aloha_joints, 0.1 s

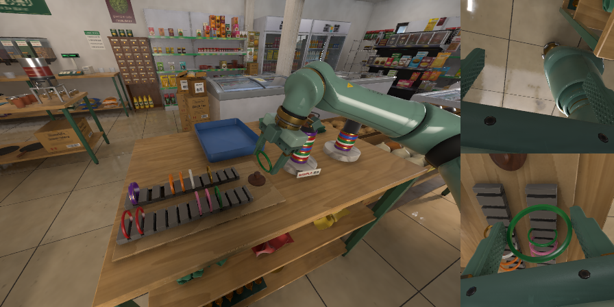R joints 113 60 -78 112 -114 108 99, 517 -244 161, 17 23 -96, -96 -16 -21, 71. L joints 168 68 -129 109 164 -130 84, 433 378 230, -1 0 -100, 0 -100 0, 110. Torso joints 190. Base. Head -20 34. Camera 219 -30 421, 78 -28 -56, -34 -94 0
[2.934, 1.191, -2.244, 1.906, 2.854, -2.270, 1.461, 1.00, 1.977, 1.048, -1.363, 1.952, -1.986, 1.882, 1.721, 0.64, 0.190, 0.000, 0.000, 0.000, -0.343, 0.591]

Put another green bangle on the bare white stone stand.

[2.934, 1.190, -2.244, 1.907, 2.854, -2.270, 1.461, 1.00, 2.081, 1.138, -1.428, 1.955, -2.083, 1.994, 1.499, 0.55, 0.190, 0.000, 0.000, 0.000, -0.343, 0.591]
